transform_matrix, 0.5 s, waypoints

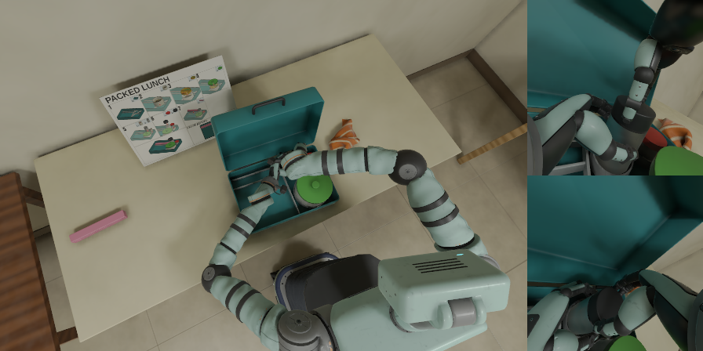R 591 18 893, 0 -1 -100, 72 -69 0, 53, tips 13 6 105, 19 71 105, 4 72 105. L 593 25 846, 7 -92 -38, -99 -3 -10, 53, tips 13 -4 105, 18 -70 105, 4 -68 105. Base. Camera 286 297 1823, 29 -15 -95, -33 -94 5
right matrix: 0.692 0.722 -0.001 0.591 0.722 -0.692 -0.005 0.018 -0.005 0.003 -1.000 0.893; gripper: 0.053; thumb: 0.013 0.006 0.105; index: 0.019 0.071 0.105; middle: 0.004 0.072 0.105
left matrix: -0.078 -0.995 0.068 0.593 -0.383 -0.033 -0.923 0.025 0.920 -0.098 -0.378 0.846; gripper: 0.053; thumb: 0.013 -0.004 0.105; index: 0.018 -0.070 0.105; middle: 0.004 -0.068 0.105
base: 0.000 0.000 0.000

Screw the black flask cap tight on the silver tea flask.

right matrix: 0.396 0.918 -0.002 0.591 0.918 -0.396 -0.006 0.018 -0.006 0.001 -1.000 0.893; gripper: 0.064; thumb: 0.013 -0.001 0.105; index: 0.019 0.079 0.105; middle: 0.004 0.079 0.106
left matrix: -0.076 -0.995 0.069 0.593 -0.383 -0.035 -0.923 0.026 0.921 -0.097 -0.378 0.846; gripper: 0.038; thumb: 0.015 -0.040 0.097; index: 0.017 -0.048 0.101; middle: 0.004 -0.055 0.101
